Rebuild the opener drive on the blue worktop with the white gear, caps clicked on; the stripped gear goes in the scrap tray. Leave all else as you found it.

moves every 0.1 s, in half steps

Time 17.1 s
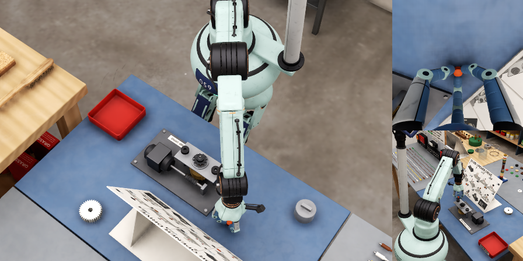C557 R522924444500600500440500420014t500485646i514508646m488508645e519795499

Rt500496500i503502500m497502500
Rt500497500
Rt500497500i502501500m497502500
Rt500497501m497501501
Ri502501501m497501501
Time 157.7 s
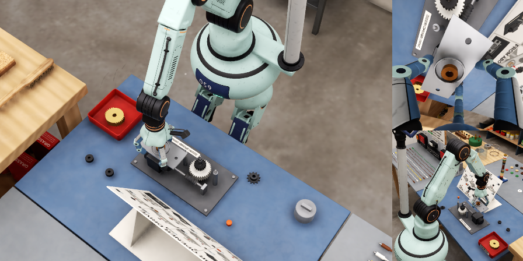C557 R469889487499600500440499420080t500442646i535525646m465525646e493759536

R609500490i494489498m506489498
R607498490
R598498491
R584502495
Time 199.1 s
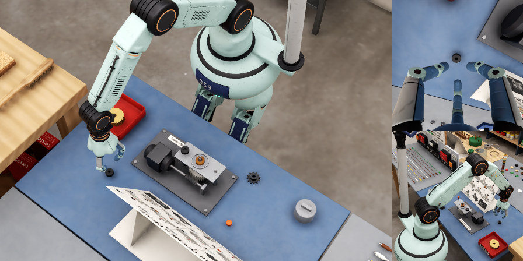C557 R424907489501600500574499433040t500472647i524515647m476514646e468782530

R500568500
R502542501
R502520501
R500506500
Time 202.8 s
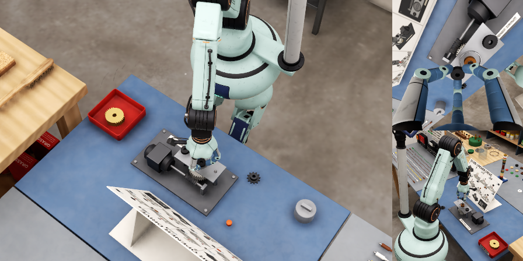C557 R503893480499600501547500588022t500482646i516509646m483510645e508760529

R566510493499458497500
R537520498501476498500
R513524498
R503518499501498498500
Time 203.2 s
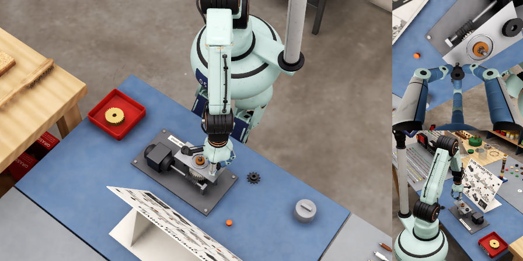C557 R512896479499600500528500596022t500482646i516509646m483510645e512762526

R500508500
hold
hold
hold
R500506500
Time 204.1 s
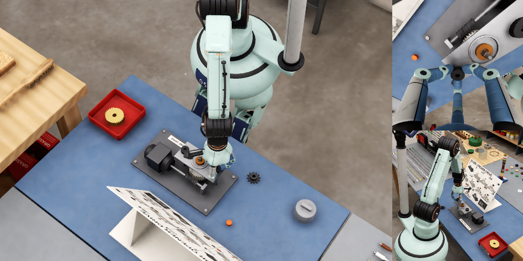C557 R512900479500600501528499596021t500482646i516509646m483510645e512764523

R500510500500592500500
R499508502500614500500
R499508502501618498500
R501510503501618498500
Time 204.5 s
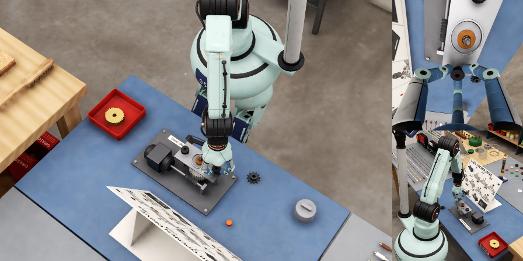C557 R512900479500600500587500549021t500482646i516509645m483510645e512764523

R501508503501620498500
R501508503501618498500
R501510503503618499500
R501510503503618499500
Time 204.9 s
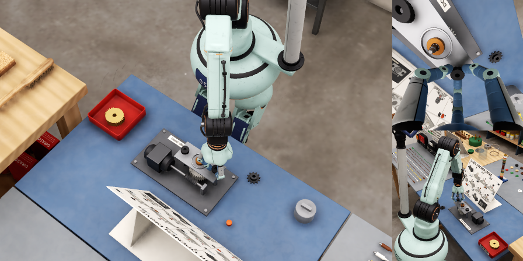C557 R512901479500600500593500464022t500481646i516509645m483510646e512764523

R501504498500620500500
R502502501500620500500
R502502501501618498500
R500502500501616498500
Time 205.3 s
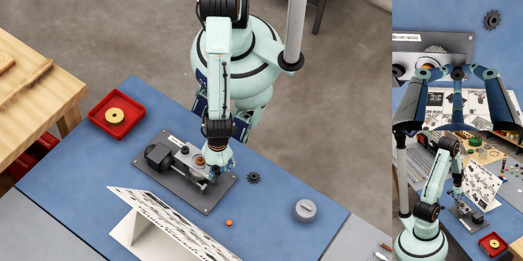C557 R512901479500600500541501409022t500481646i516509646m483510645e512764523

R500502500500616500500
R502502501500616500500
R502502501499616497500
R500502500499618497500t500512495i486493493m514491492
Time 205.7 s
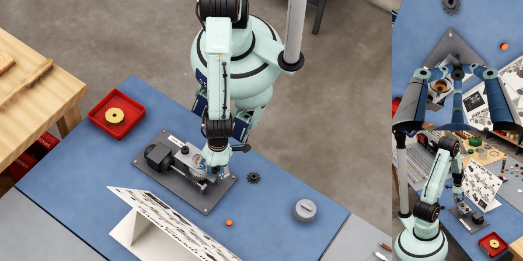C557 R512901479500600500447500415022t500482646i516509646m483510645e512764523

R500502500500618500500
R502502501500616500500
R502502501501616498500
R500502500501616498500
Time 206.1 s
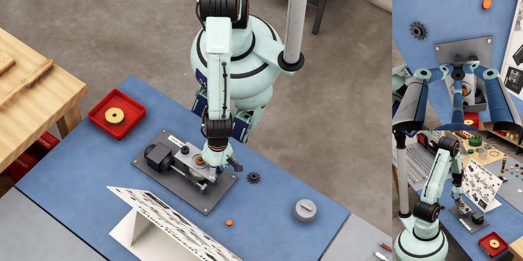C557 R512901479500600500401500486022t500482646i516510646m483511645e512764523

R500502500500618500500
R500502500500618500500
R501502503500618500500
R501502503501616498500
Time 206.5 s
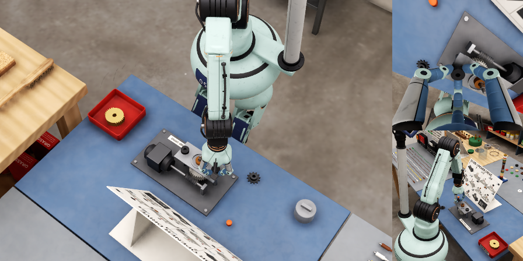C557 R512902479500600500426500567022t500482646i517509646m484511645e512764523

R501502503501608498500
R501502503500570500500i484492492m512490493
R502502501500524500500
R502502501500504500500
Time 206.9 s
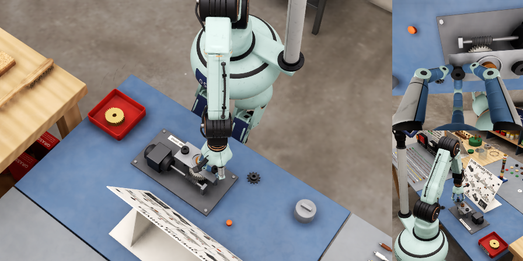C557 R512902479500600500469500595022t500482646i517509646m484511645e512764523

hold
hold
R500500500500500500500
hold
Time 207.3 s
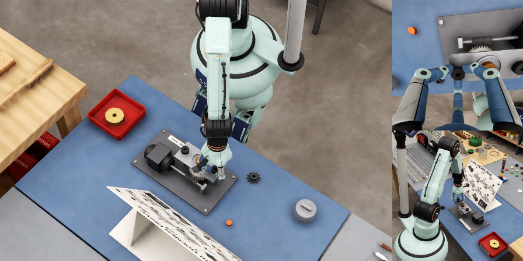C557 R511901479500600500470500595022t500482646i517509646m484510645e512764523

hold
hold
R502502501500496500500t500510495i486494493m511491494
R502502501500492500500t500504498i494497498m505496498
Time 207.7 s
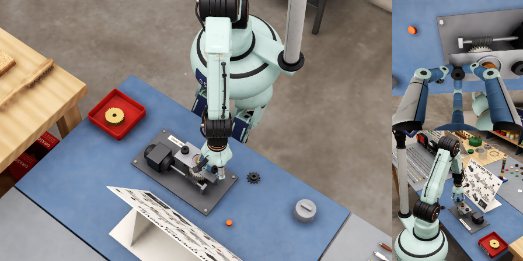C557 R512902479500600500468500595022t500482646i517510646m484510645e512764523

R502502501502486501500t500499500i501500500m499500500
R502502501502478501500t500497500i503501500m498502500
R502502501500450500500t500496500i504502500m496503500
R502502501500422500500t500492500i506503500m493504501
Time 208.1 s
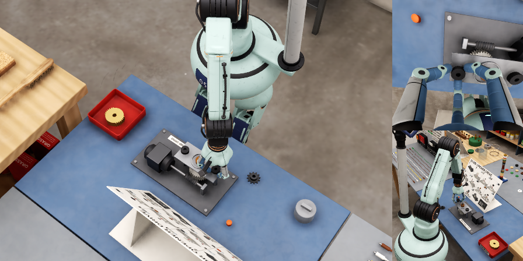C557 R512902479500600500443500582029t500478646i520512646m481512645e512764523

R500500500500402500500i506503500m495502501
R500498500500388500500i504502500
R500498500500382500500i501501500
R500500500500382500500
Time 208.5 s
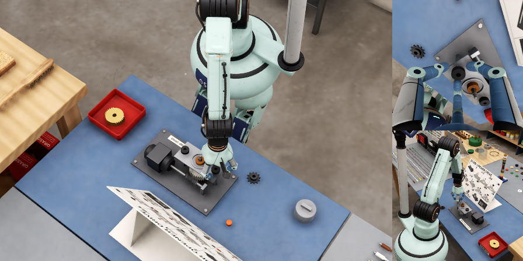C557 R512902479500600500401500513039t500472646i524514646m477513646e512764523

R500500500500384500500
R500500500500384500500
R500500500500382500500
R500500500499382502500
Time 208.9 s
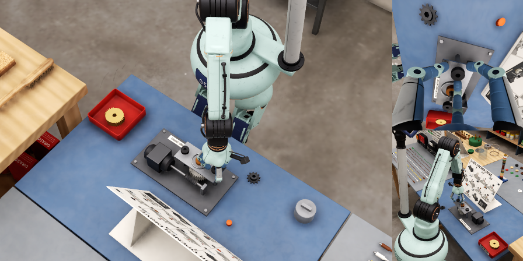C557 R512902479500600500420500440039t500472646i524514646m477513646e512764523

R500500500499384502500
R500498500500382500500
R500498500500380500500
R500500500500382500500
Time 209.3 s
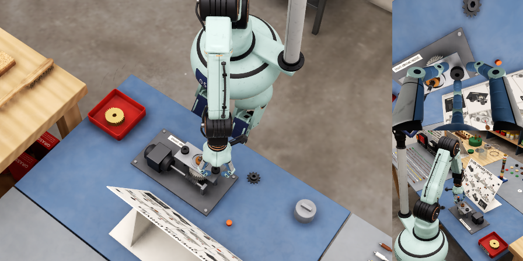C557 R512901479500600500506500400039t500472646i524514646m477513646e512764523

R500500500499380502500
R500500500499384502500
R500500500502384501500
R500500500502382501500
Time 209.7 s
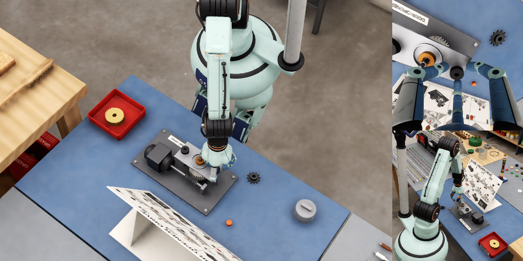C557 R512901479500600501581500441039t500472646i524514646m477513646e512764523

R500500500499382502500
R500498500499382502500
R500498500500382500500
R500500500500382500500
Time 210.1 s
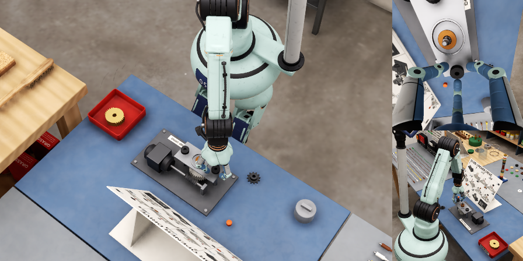C557 R512901479500600500597500525039t500472646i524514646m477513646e512764523

R500500500500382500500
R500500500499382502500t500505500i496498500m503498500
R499500502499382502500t500509500
R499500502500390500500t500504500i496498500
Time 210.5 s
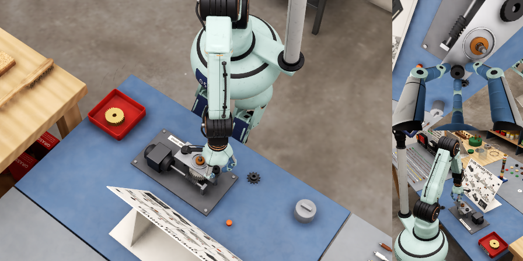C557 R512901479500600500542500591031t500478646i521512646m479512646e512764523

R500500500500436500500t500504500i496498500m503498500
R500500500500490500500t500499500i496498500m503498500
R500500500500550500500i497498500m503498500
R500500500500594500500t500502499i497498499m502499499
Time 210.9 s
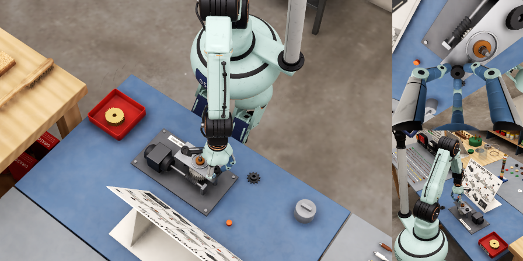C557 R512901479500600500549500587027t500477646i518510647m482510646e512764523

R500500500500614500500t500507498i492495496m507496497
R500500500500618500500t500512495i486492492m513493493
R500500500501618498500t500515494i482491490m516491491
R500500500501616498500t500514493i482491489m516490490
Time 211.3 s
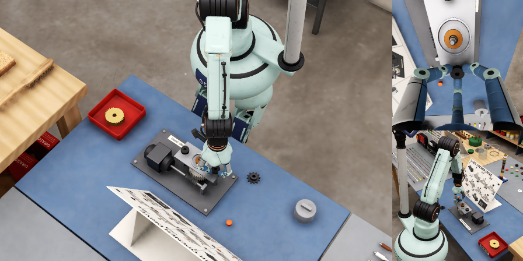C557 R512901479500600500598500518022t500481646i517509645m484509645e512764523

R502498501500616500500i482491490
R502498501500618500500
R502498501500618500500m516491491
R500498500501618498500i484491491
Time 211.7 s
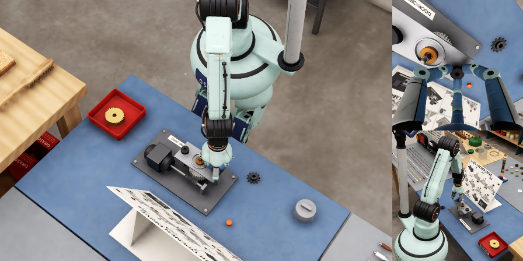C557 R512901479500600500577501436022t500480645i516509645m484509645e512764523

R500498500501616498500
R502498501500616500500
R502498501500618500500
R501498503498618499500
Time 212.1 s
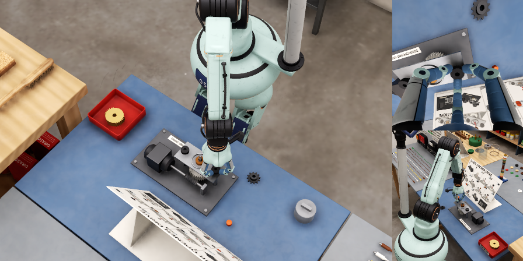C557 R512901479500600501501501400022t500481645i516509645m484509645e512764523

R502500501498616499500
R502498501501616498500
R502498501501616498500
R502500501500616500500
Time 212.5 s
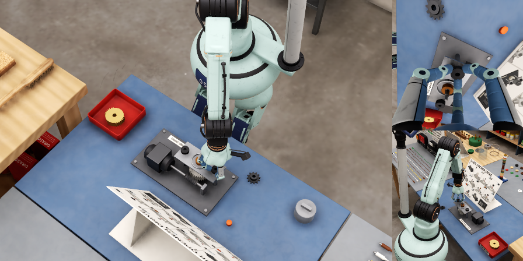C557 R512901479500600501431500428022t500481645i516509645m484510645e512764523

R502498501500616500500
R502498501498618499500
R502498501498618499500
R502498501501616498500
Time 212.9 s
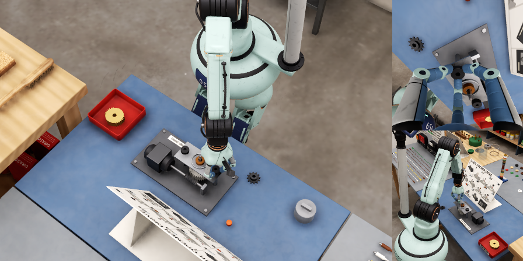C557 R512901479500600500402500518022t500482645i517510646m484510645e512764523

R502498501501618498500i482491490m515489490
R502498501500616500500t500509496i486493493m512491493
R502498501500618500500t500503499i495498498m504497498
R502498501500608500500t500499500i501500500m499501500
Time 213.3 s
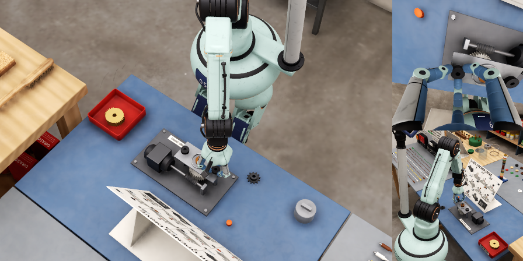C557 R512901479500600501450499587023t500481645i518510646m484510645e512764523

R502498501500568500500t500497500i502501500m497502500
R500500500500524500500t500496500i503502500m496502501
R500500500m496502500
hold
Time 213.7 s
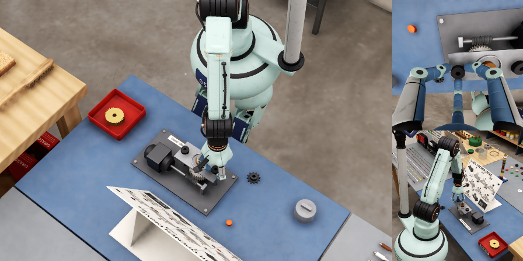C557 R512901479500600501468499595031t500477646i521511646m481513645e512764523

R500500500500492500500t500498500i502502500m497501500
R500500500500450500500t500497500i502502500m497501501
R500500500500406500500t500497500i502502500
R500500500500386500500t500498501m498500501
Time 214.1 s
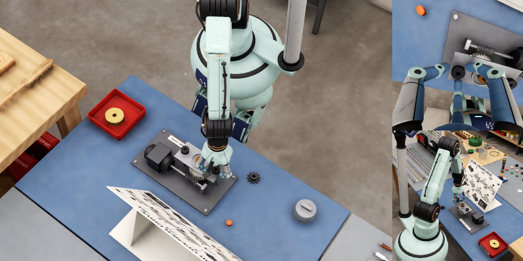C557 R512901479500600501429499570036t500474646i523513646m478514646e512764523

R500500500500384500500i501501501
R500500500500384500500t500499501
R500500500500382500500
R500500500500382500500
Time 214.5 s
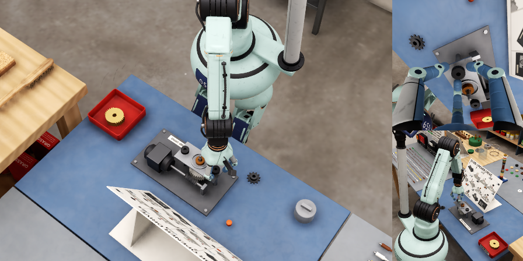C557 R512901479500600501400500490038t500473647i524514647m477513646e512764523

R500500500500382500500
R500500500500382500500
R500500500500382500500
R500500500500382500500
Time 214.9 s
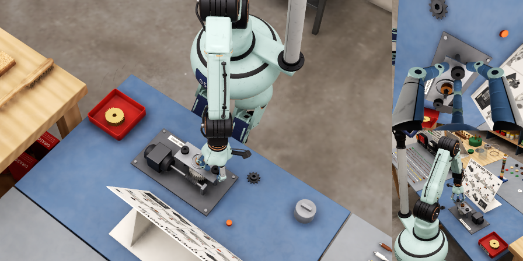C557 R512901479500600501444501417038t500473647i524514647m477513646e512764523

R500500500500382500500
R500500500499382502500
R500500500499382502500
R500500500500382500500
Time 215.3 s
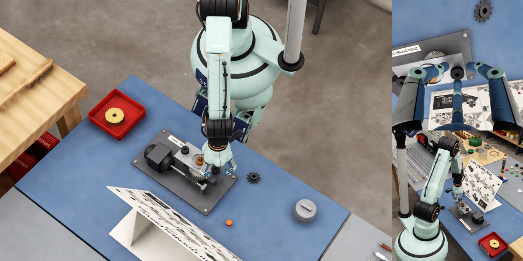C557 R512901479500600500518500402038t500473647i523514647m477513646e512764523

R500500500500382500500
R500500500500382500500
R500500500500384500500
R500500500499384502500
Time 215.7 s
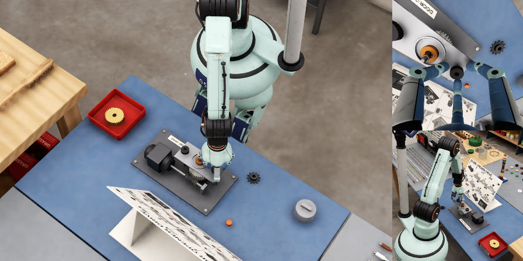C557 R512901479500600500587500450038t500473647i523514647m477513646e512764523

R500500500499382502500
R500500500499382502500
R500500500500384500500
R500500500500382500500
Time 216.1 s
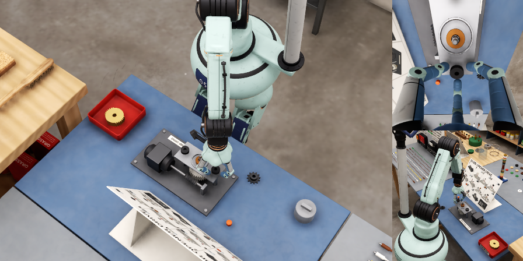C557 R512901479500600500589500546038t500473647i523514647m477513646e512764523

R500500500499382502500t500505500i495497500m504498501
R500500500499384502500
R500500500500392500500t500505500i495497500m504498500
R500500500500434500500t500503500i498498499
